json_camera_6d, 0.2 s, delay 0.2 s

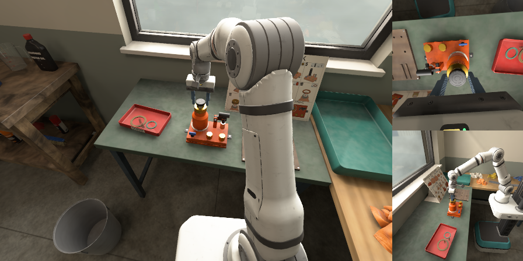R 20 -127 774, 1 65 76, -99 -12 11, 50. Base. Camera 684, 0 -66 -75
{"arm": {"position": [0.020, -0.127, 0.774], "rotation": [-0.163, 0.747, -0.644, -0.987, -0.118, 0.112], "gripper": 0.050}, "base": [0.000, 0.000, 0.000]}

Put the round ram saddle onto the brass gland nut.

{"arm": {"position": [0.025, -0.154, 0.706], "rotation": [-0.163, 0.748, -0.643, -0.987, -0.118, 0.113], "gripper": 0.080}, "base": [0.000, 0.000, 0.000]}
